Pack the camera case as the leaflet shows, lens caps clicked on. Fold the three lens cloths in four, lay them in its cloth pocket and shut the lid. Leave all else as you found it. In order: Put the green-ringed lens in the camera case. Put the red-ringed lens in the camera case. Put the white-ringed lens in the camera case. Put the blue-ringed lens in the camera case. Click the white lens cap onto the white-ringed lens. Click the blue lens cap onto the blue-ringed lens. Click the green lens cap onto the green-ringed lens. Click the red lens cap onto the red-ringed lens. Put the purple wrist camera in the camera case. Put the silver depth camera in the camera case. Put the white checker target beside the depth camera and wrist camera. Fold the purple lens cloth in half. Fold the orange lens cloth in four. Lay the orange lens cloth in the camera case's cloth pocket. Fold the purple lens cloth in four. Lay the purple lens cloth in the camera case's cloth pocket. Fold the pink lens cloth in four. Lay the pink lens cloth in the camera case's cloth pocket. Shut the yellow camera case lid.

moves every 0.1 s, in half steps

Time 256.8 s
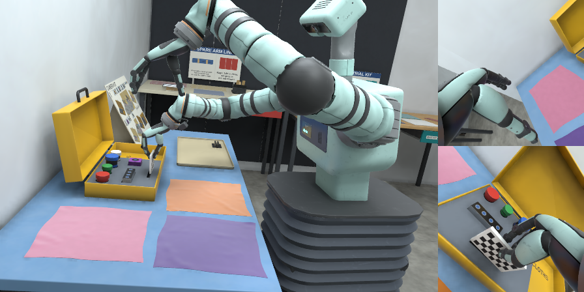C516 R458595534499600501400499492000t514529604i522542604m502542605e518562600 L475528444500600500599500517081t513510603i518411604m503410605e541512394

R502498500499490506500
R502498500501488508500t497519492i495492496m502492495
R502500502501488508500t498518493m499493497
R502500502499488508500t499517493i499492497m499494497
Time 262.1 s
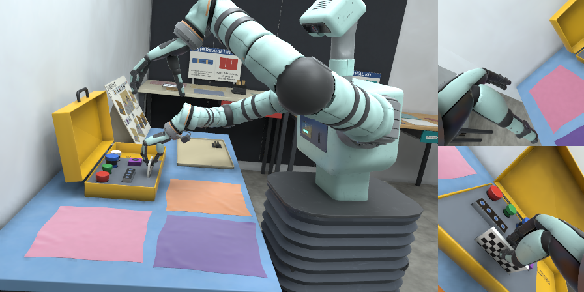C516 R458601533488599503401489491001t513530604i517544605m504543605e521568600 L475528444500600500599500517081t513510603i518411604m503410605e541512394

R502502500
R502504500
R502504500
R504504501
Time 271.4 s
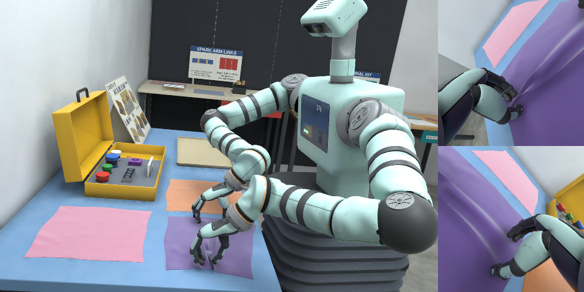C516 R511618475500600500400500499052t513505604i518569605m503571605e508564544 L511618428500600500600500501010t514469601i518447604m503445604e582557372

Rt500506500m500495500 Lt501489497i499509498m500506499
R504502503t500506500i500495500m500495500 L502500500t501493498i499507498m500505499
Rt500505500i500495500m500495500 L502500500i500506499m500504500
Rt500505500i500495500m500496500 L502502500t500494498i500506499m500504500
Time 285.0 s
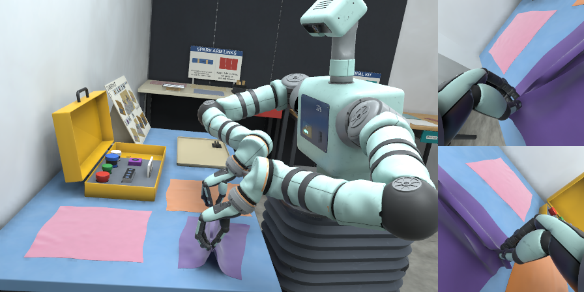C516 R511608475500600500400500499000t512529606i517540605m503541606e505557543 L511608427500600500600500501000t515464602i519452604m504454604e581550370

R506510503 L504510503
R506514503 L504512503
R506518503 L504516501
R506518503 L504518501
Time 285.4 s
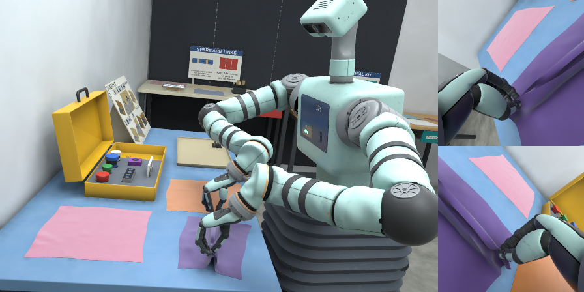C516 R512611475500600500400500499000t512529606i517540605m503541606e506560543 L512611427500600500600500501000t515464602i519452604m504454604e582553371

R506516503 L504516503
R506514503 L504514503
R506512503 L504510503
R504508503 L504506503
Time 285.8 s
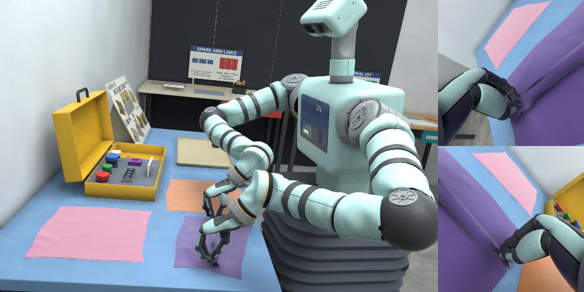C516 R513616475500600500400500499000t512529606i517540605m503541606e507563543 L512615428500600500600500501000t515464602i519452604m504454604e582555371

R504506503 L502504502
hold
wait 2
Rt503523491i499489494m501494496 Lt500490496i498508497m500503499
Rt501509496i500503500m500505499 Lt499501500i499500499m500495500
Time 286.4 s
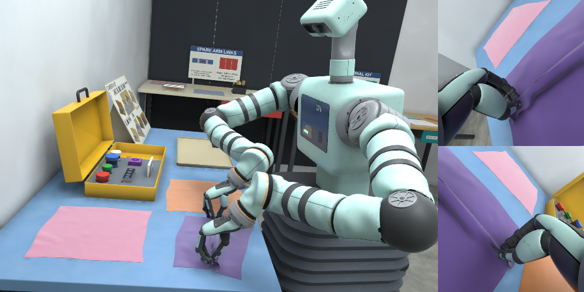C516 R513616475500600500400500499000t512529606i517540605m503541606e507563543 L512616428500600500600500501000t515464602i518452604m504454604e583556372

Rt501493499i501516501m500516500 Lt498514502i500490501m499487501
Rt500486500i500518501m500519500 Lt498518503i500487501m500486501
Rt500484500i500518500m500516500 Lt499516502i500488501m500489501
Rt500491500i500509500m500508500 Lm500495500
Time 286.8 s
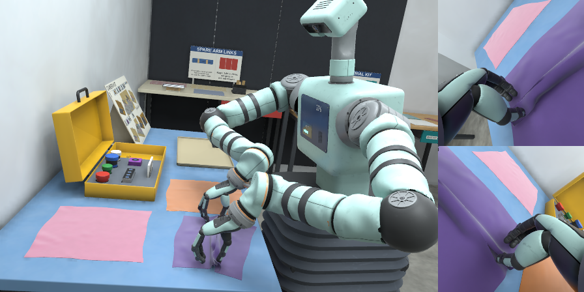C516 R513616475500600500400500499026t513520605i518558606m503559605e507563543 L512616428500600500600500501027t513480604i518440605m504440605e583556372

Rm500502500 L502498502
hold
hold
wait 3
R502492502 L502492502
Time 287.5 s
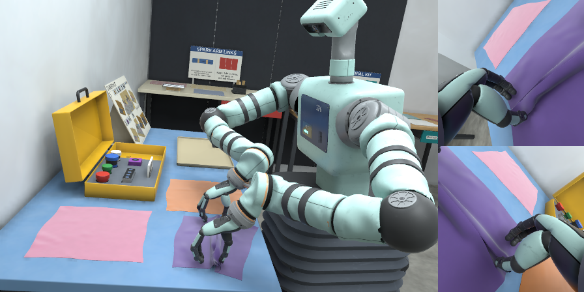C516 R513616475500600500400500499032t513517605i518562606m503562605e507563543 L512616428500600500600500501032t513483604i518438605m504438605e583556372

R502488502 L502486502
R502482502 L502482500
R502478502 L502478500
R497476504 L498476502
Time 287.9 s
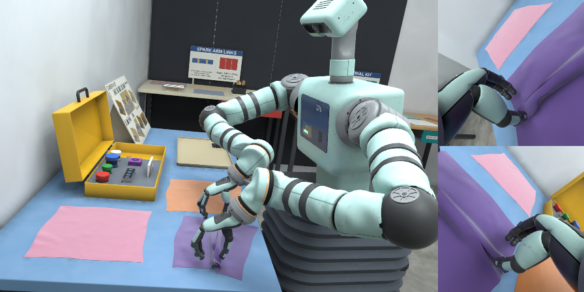C516 R513613475500600500400500499032t513517605i518562606m503562605e506561543 L512613427500600500600500501032t513483604i518438605m504438605e583554371

R493476505498500500500 L493478503
R485482505 L485482503
R479488506 L479486502
R474492509e499504518 L476490500
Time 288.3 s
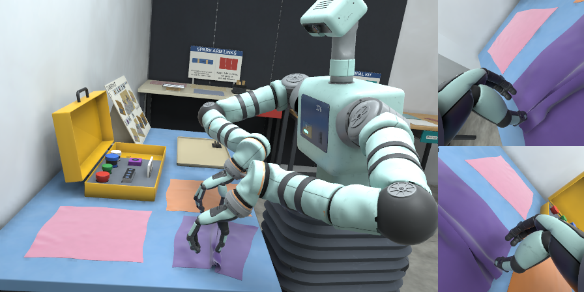C516 R510610476500600499400500499032t513517605i518562606m503562605e505559545 L510610428500600500600500501032t513483604i518438605m504438605e580553371

R474492509e498506520 L474494499
R476494508 L478494500
R480496507 L482494501
R487494506 L487494502
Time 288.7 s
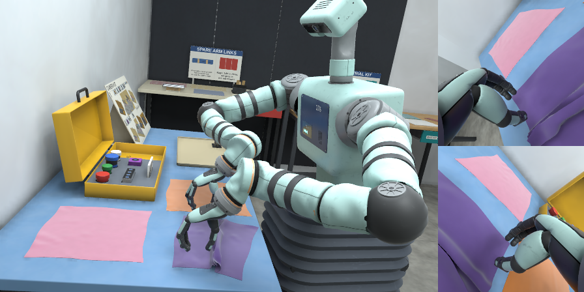C516 R504609477500600500400500499032t513517605i518562606m503562605e505560549 L504609427500600500600500501032t513483604i518438605m504438605e577554372

R491496504 L492496501
hold
L500496502
R502496502 L502496502
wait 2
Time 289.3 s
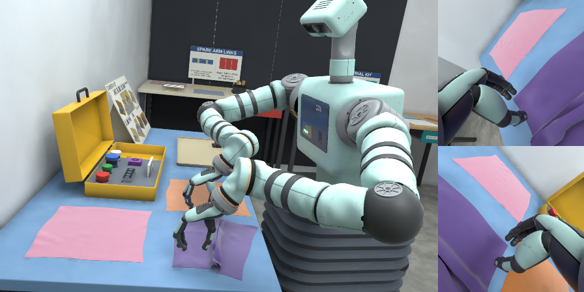C516 R502609478500600499400500499032t513517605i518562606m503562605e505559550 L502609427500600500600500501032t513483604i518438605m504438605e576554373

hold
R500502502 L500502500
R497508504500498500500 L496508499
R497514506 L494514499
R495518505 L492518499
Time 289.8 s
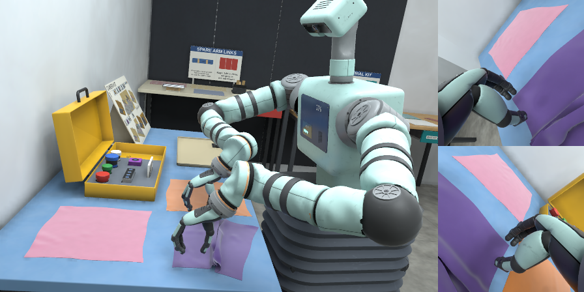C516 R502611478500600500400500498032t513517605i518562606m503562605e505561551 L501611426500600500600500501032t513483604i518438605m504438605e576555373

R493520503500498502500 L492518499500498500500
R493520503 L492518497
R495514503 L494516497
R497510504500500500500 L496510499
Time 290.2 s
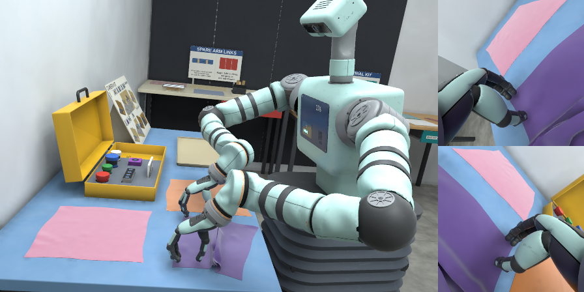C516 R500616478500600500400500498032t513517605i518562606m503562605e506563551 L499616426500600500600500502032t513483604i518438605m504438605e575558374

hold
hold
R502496502500500500500
hold
L502498500
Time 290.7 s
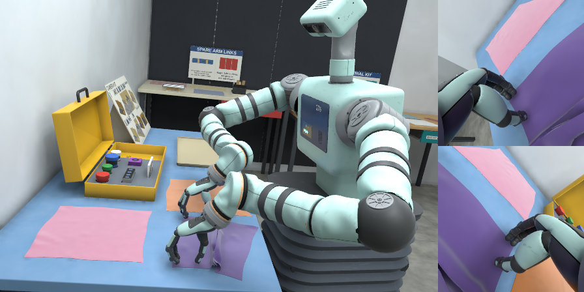C516 R500617478500600500400500497032t513517605i518562606m503562605e506564552 L499617425500600500600500502032t513483604i518438605m504438605e575559374

R502498502 L500500500
R502500502 L500500502
R502500502 L501500504
L502502502
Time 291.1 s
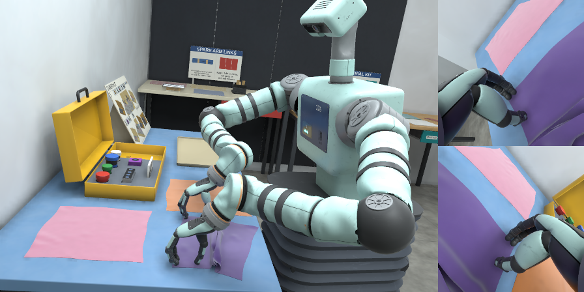C516 R500617479500600500400500497032t513517605i518562606m503562605e506564552 L499618425500600500600500502032t513483604i518438605m504438605e575559375

R502498502 L502502502
R502500502 L504502503
hold
hold
Ri500500499 Li500501500
Lm500500501
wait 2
Rt500503500i500498500m500497500 Lt500498500i500502500m500503500
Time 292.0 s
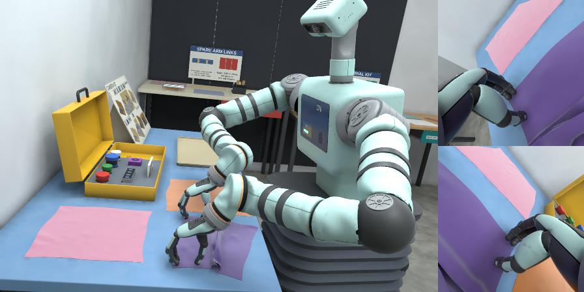C516 R500617479500600500400500497032t513516605i518562605m503561605e506564552 L499618425500600500600500502032t513483604i517438605m504439605e575560375

R502500500t500505500i500496501m500495500 Lt500496500i500504500m500505500
Rt500505500m500495500 Li500504500m500505500
Rt500505500i500495500m500495500 Lt500496500i500504500m500505500
Rt500505500i500493500m500495500 Lt500496500i500504500m500505500
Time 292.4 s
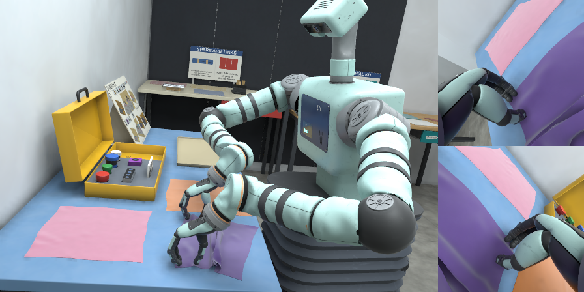C516 R500617478500600500400500497023t513521605i518558606m503556605e506564551 L499618425500600500600500502024t513480604i517442605m504444605e575560375

Rt500505500m500495500 Li500504500m500505500
Rt500504500i500494500m500495500 Lt500496500i500504500m500505500
Rt500505500i500494500m500495500 Lt500496500i500504500m500505500
Rt500505500i500494500m500495500 L500500502t500496500i500504500m500505500
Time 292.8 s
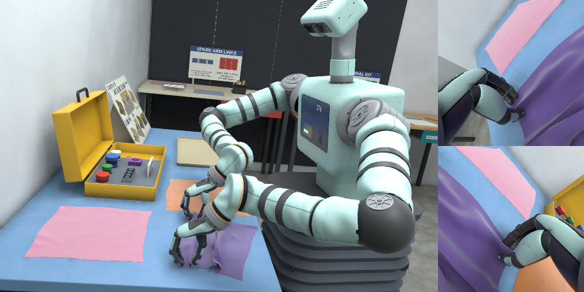C516 R500617478500600500400500497012t513526605i518551606m503551605e506564551 L499618425500600500600500502016t512477604i517447605m504450605e575559375

R502502502t500505500i500494500m500495500 Lt500496500i500504500m500505500
Rt500506500i500493500m500494500 L502502502t500496500i500504500m500505500
R502500502t500506500i500493499m500494500 Lt500496500i500504500m500505500
Rt500506500i500493498m500494500 Lt500495500i500504500m500505500
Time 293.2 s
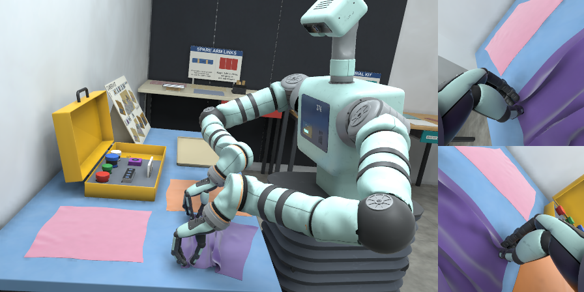C516 R500617478500600500400500497000t513531605i518544606m503544606e506564551 L499618425500600500600500502005t512472604i517453605m504456605e575560375

Rt500507499m500494499 Lt500495500i500504500m500505500
Rt500512496i499491497m501496498 L502500500t500495500i500504500m500505500
Rt502521492i498487494m501493496 L502502500t500497500i500504500
Rt502527489i497483492m501491495 Lt500499499i500505499m500500499
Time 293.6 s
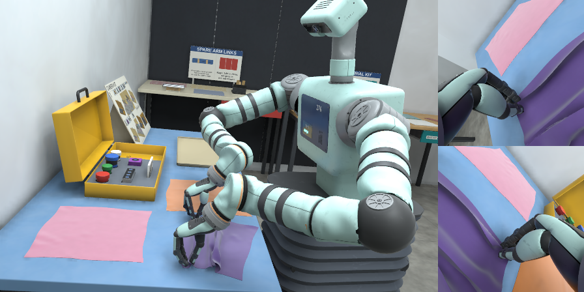C516 R500617478500600500400500497000t513530606i518542605m503542606e506564551 L499617425500600500600500502001t513471605i517456606m503460606e575559375

L502502502t500498499i500505499
Lt501491498i500503499m500503499
Lt501483495i499507497m500507498
Lt502476491i499511494m501509496
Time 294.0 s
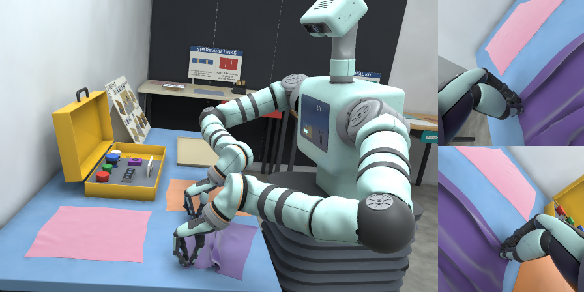C516 R500617478500600500400500497000t512531606i518541605m502541606e506564551 L499617425500600500600500502000t513471605i517459605m503460606e575559375

Lt502475490i499512494m501509495
L502502500
hold
Lm498507496
R502502502
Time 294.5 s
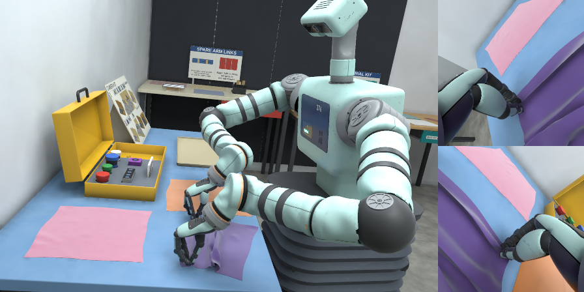C516 R500617478500600500400500497000t512531606i518541605m502541606e506564551 L499617425500600500600500502000t512471605i516460605m506462605e575559375

hold
hold
L502500502
hold
L502502500
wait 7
R500496502 L500496502
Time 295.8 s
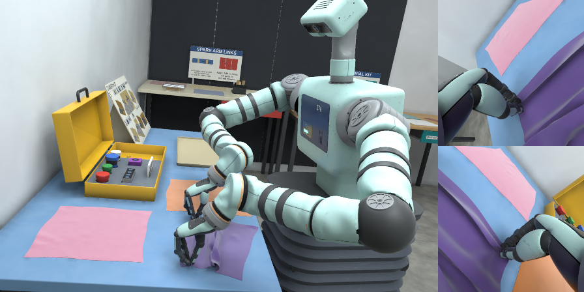C516 R500617478500600500400500497000t512532606i518541605m502541606e506564551 L499617425500600500600500502000t512471605i516460605m505462605e575559375

R500490502 L500490502
R502480502 L502482502
R504472503 L504472503
R504470503 L504470501
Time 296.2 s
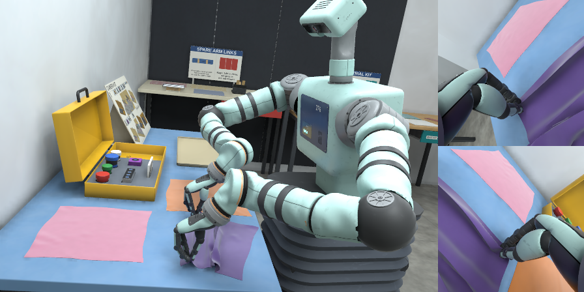C516 R499614478500600500400500498000t512532606i518541605m502540606e505563552 L499614425500600500600500502000t512471605i516460605m505462605e575557374

R502472502 L502472502
R502478502 L500476502
R502484502 L502482500
R502490502 L502490502
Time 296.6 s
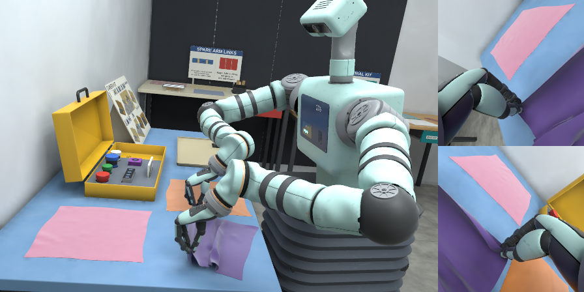C516 R499609478500600500400500498000t512532606i518541605m502540606e504560552 L499609425500600500600500502000t512471605i516460605m505462605e575555373

hold
hold
hold
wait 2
R500490502 L500490502
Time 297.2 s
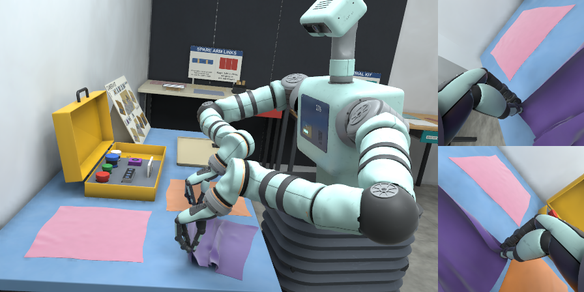C516 R499609478500600500400500497000t511532606i518540605m502540606e504560552 L499609425500600500600500502000t512471605i516460605m505462605e575554373

R496482501 L496482501
R492474501 L492472501
R487466502 L490464500
R486458501500502500500 L488458500
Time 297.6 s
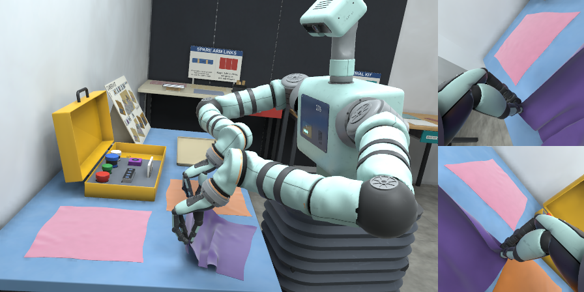C516 R497603478500600500400500498000t511532606i518540605m502540606e503557552 L497603425500600500600500502000t512471605i516460605m505462605e573552373

R482450501 L484450501
R480448500 L484448501
R480448500 L484448501
R482448501500502500500 L484446501500502500500
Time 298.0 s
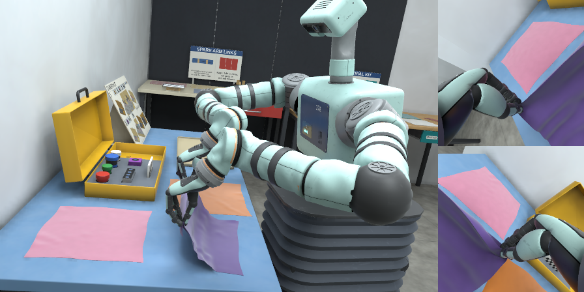C516 R492592478500600500400500499000t511532606i518540605m502540606e501549552 L492592425500600500600500501000t512470605i516460605m505462605e570546373

R482448501 L484446499
R482448501 L484448499
R482448501500498500500 L482448499500498502500
R482448501 L482448501
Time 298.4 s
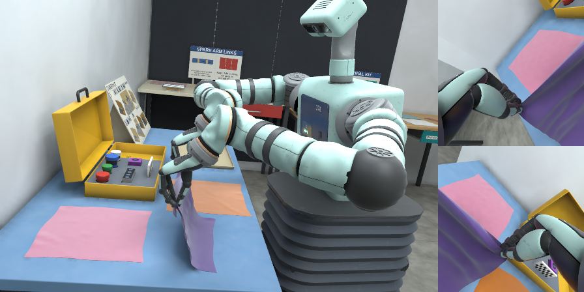C516 R487581478500600500400500498000t511532606i518540605m502540606e500542552 L488581424500600500600500502000t512470605i516460605m505462605e567541373

R482448501 L484448501
R482448501e498480498 L484448499500498500500
R480448498500498500500 L484446499
R480448498 L484446499
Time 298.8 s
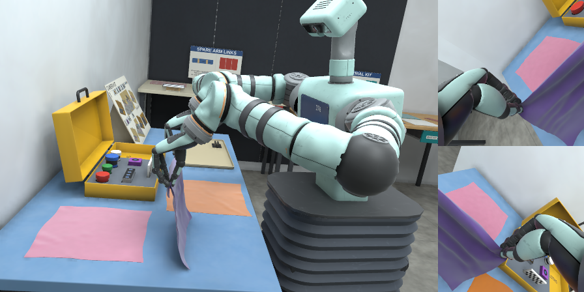C516 R483570477500600500400500497000t511532606i518541605m502540606e499536552 L484570424500600500600500503000t512470605i516460605m505462605e563536375

R482448501500498502500 L484448499
R482448501 L484448501500498500500
R482450501 L484448501
R484454501500498500500 L486456501
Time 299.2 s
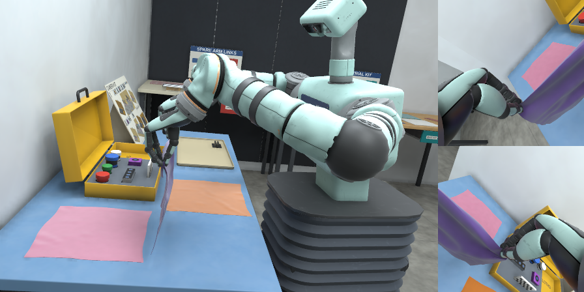C516 R478559476500600500400500497000t511532606i518541605m502540606e499529551 L480559423500600501600500504000t512470605i516460605m505462605e559532377

R488462500 L490462500
R492472501 L492470501498498502500
R496480501 L496480501
R498488502 L500488502
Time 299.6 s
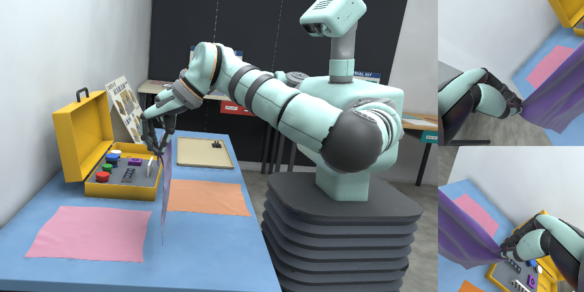C516 R476554476500600500400500496000t511532606i518541605m502540606e500526551 L478554423500600500600500504000t512470605i516460605m505462605e557529378

R502494502
L502496502
hold
hold
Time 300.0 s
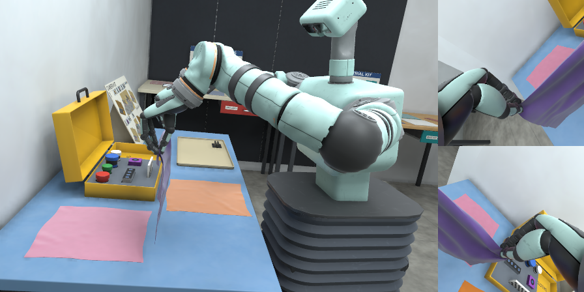C516 R476554476500600500400500496000t511532606i518541605m502540606e500525551 L478554423499600500600501504000t512470605i516460605m505462605e557529378

hold
hold
hold
hold
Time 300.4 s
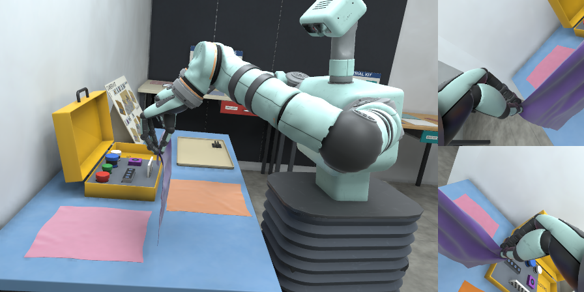C516 R476554476500600500400500496000t511532606i518541605m502540606e500525551 L478554423499600500600501504000t512470605i516460605m505462605e557529378

hold
hold
hold
hold
hold
